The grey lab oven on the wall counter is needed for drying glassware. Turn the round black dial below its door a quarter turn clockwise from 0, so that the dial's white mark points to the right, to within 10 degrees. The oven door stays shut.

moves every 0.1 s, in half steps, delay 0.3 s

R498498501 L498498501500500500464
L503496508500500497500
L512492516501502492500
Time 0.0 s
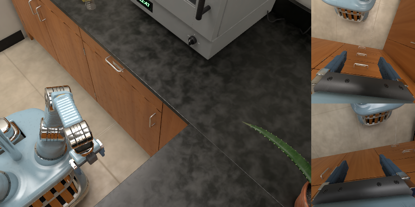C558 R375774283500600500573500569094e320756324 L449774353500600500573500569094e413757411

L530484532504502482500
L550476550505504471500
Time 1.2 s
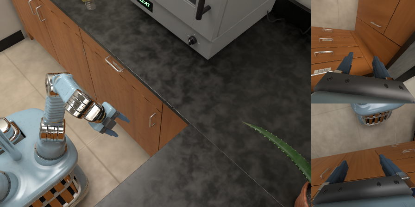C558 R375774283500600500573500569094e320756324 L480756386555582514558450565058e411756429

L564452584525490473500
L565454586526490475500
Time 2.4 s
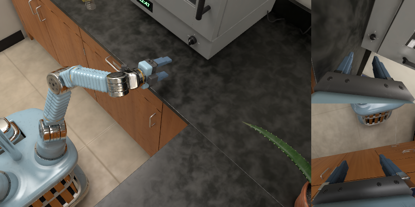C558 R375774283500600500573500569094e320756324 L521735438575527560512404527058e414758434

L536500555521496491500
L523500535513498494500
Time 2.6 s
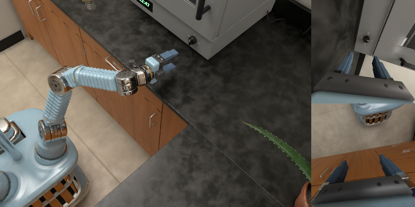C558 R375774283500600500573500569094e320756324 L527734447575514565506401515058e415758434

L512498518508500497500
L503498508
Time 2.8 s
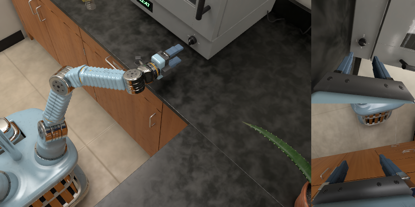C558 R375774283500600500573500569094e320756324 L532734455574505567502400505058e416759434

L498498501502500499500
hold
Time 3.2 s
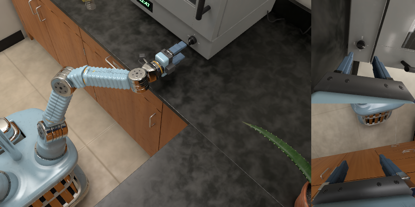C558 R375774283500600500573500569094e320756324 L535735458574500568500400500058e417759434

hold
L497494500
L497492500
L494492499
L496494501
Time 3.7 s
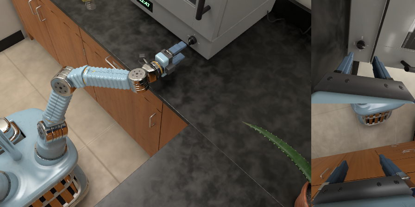C558 R375774283500600500573500569094e320756324 L535735458574500568500400500058e417759434

hold
hold
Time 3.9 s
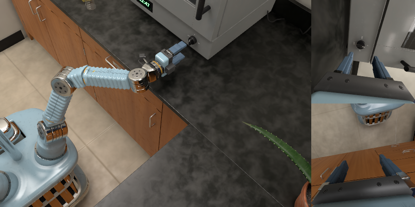C558 R375774283500600500573500569094e320756324 L535734458574500568500400500058e417759434

L501502514500500500494
L509508531500498500500
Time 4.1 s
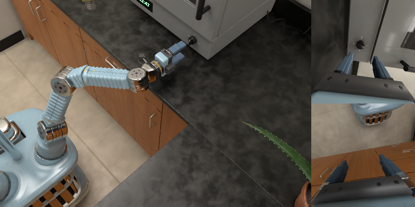C558 R375774283500600500573500569094e320756324 L535734458574500568500400500058e417759434

L521512549
L533512558499498498500
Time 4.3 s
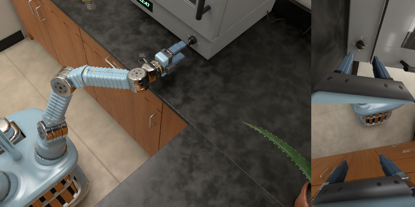C558 R375774283500600500573500569094e320756324 L535734458574500568500400500058e417759434

L536508555
L534502542
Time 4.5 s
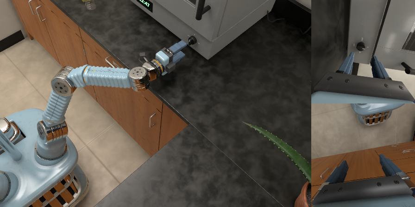C558 R375774283500600500573500569094e320756324 L537736463573500568500400500052e419760433

L524498527
L514496517
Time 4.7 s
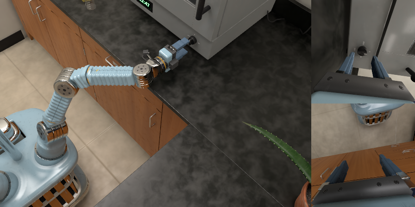C558 R375774283500600500573500569094e320756324 L540737467573500569500400500052e420760432

L505494509500500500500
hold
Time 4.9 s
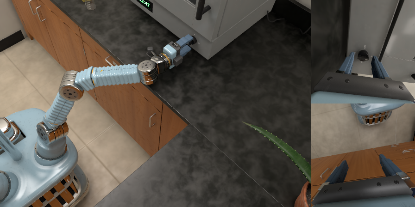C558 R375774283500600500573500569094e320756324 L544738473573500569500400500052e426762429

hold
L497496500500500500460
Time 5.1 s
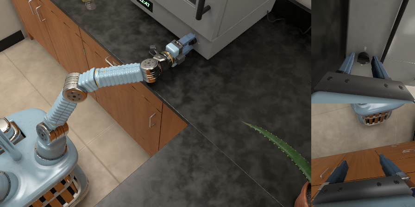C558 R375774283500600500573500569094e320756324 L546738475573500569500400500052e427763429

L497496500500500500460
L497496500500500500460
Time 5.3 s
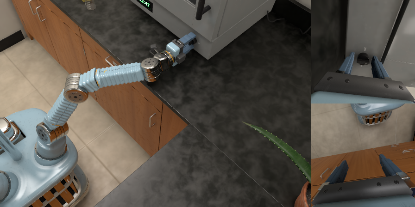C558 R375774283500600500573500569094e320756324 L546738475573500569500400500052e428763428

L497496500500500500462
hold
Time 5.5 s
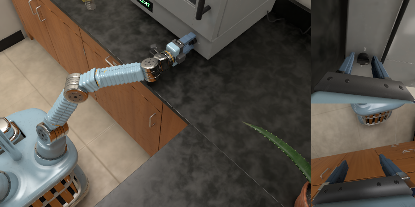C558 R375774283500600500573500569094e320756324 L546738475573500569500400500038e428763428

hold
L497498500501500502500
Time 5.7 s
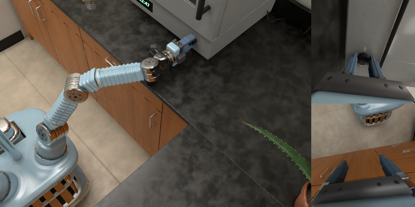C558 R375774283500600500573500569094e320756324 L546738475573500569500400500035e428763428

L497498500513500513500
L497498500525500526500
L497498500544500542500
L497498500560500557500
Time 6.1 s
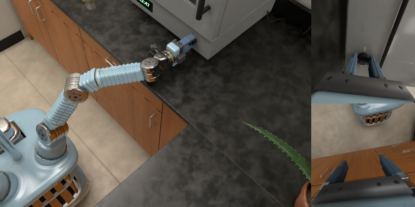C558 R375774283500600500573500569094e320756324 L546738475573500569503400497035e428763428

L497498500572500568500
L497498500576500573500
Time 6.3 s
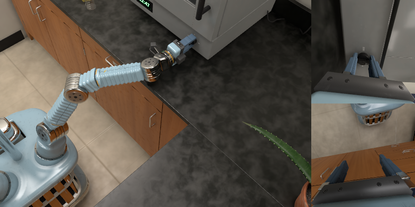C558 R375774283500600500573500569094e320756324 L546738474573500569517403482035e428763428

L497498500576500573500
L497500500573500570500
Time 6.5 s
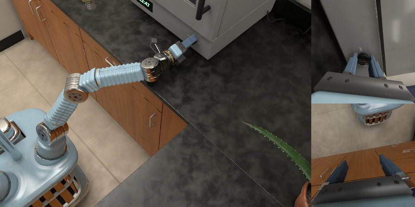C558 R375774283500600500573500569094e320756324 L546738474573500569533412465035e428763429

L496500501563500560500
L496500501550500547500
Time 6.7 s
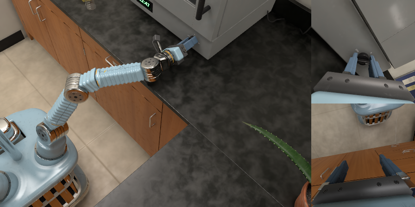C558 R375774283500600500573500569094e320756324 L546737474573500569557444440035e428763429

L496500501534500534500
L496500501521500524500
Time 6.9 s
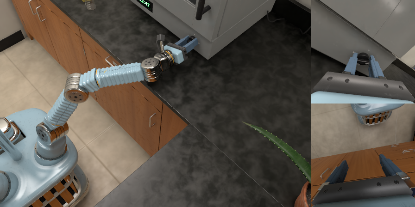C558 R375774283500600500573500569094e320756324 L546737474573500569565468431035e428763429

L496500501510500513500
hold
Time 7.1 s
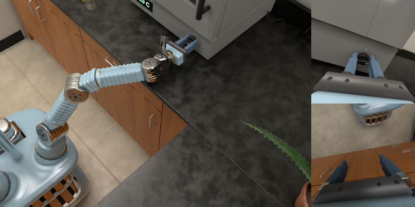C558 R375774283500600500573500569094e320756324 L546737474573499569569493428035e428763429

hold
L494500502498498501523
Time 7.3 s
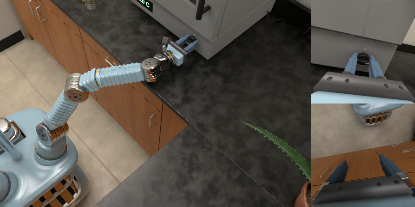C558 R375774283500600500573500569094e320756324 L546737474573499569569499427035e428763429

L493500501
L492498496
L487496490
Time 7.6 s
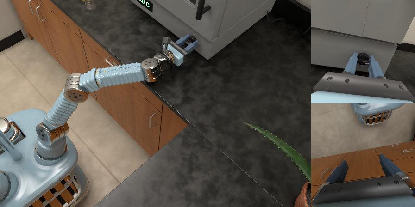C558 R375774283500600500573500569094e320756324 L546737474573499569569500427035e428763429

L477494480
L464492467
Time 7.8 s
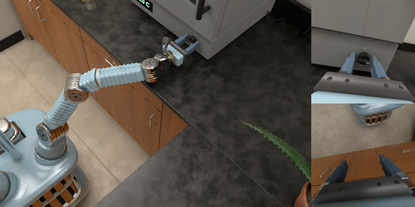C558 R375774283500600500573500569094e320756324 L546738474572500569569500428058e427763429

L447490453
L437488443
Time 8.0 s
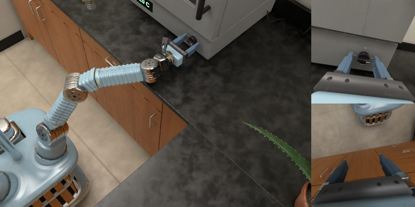C558 R375774283500600500573500569094e320756324 L545738474572500569569500428058e427763429

L433484438
L437482443500500500500
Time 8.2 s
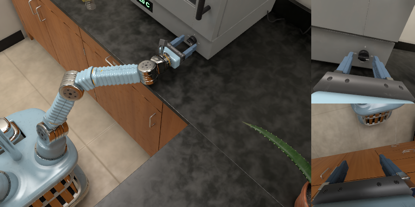C558 R375774283500600500573500569094e320756324 L540737469572500569569500428058e420760433

L451484457
L465488469
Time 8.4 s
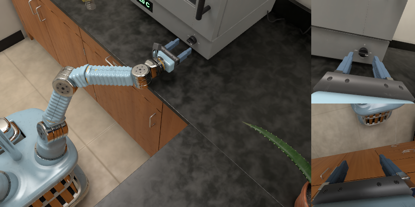C558 R375774283500600500573500569094e320756324 L533736462572500569569500428058e414759438

L482492484
hold
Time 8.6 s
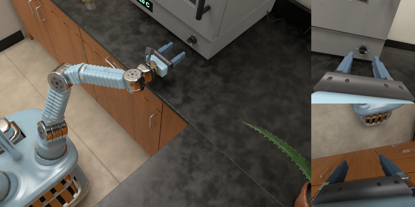C558 R375774283500600500573500569094e320756324 L527735457572500569569500428058e412759441

hold
hold
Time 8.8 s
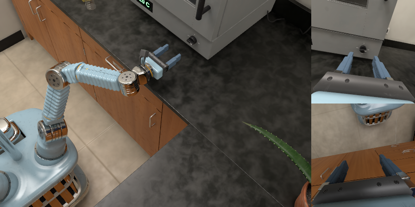C558 R375774283500600500573500569094e320756324 L525734454572500569569500428058e411759441

hold
hold
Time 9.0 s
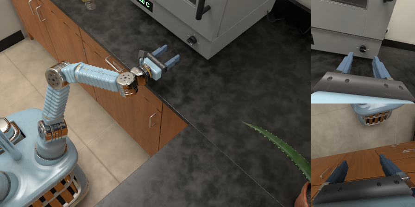C558 R375774283500600500573500569094e320756324 L524734454572500569569500428058e411759441

hold
hold
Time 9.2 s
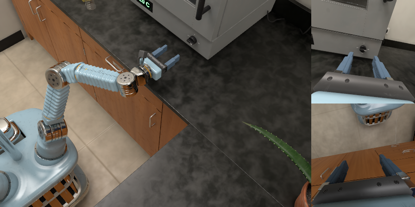C558 R375774283500600500573500569094e320756324 L524734454572500569569500428058e411759441

hold
hold
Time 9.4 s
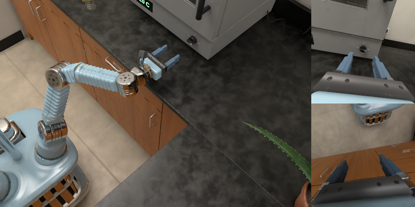C558 R375774283500600500573500569094e320756324 L524734454572500569569500428058e411759441

hold
hold
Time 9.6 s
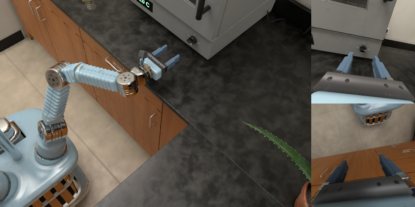C558 R375774283500600500573500569094e320756324 L524734454572500569569500428058e411759441

done
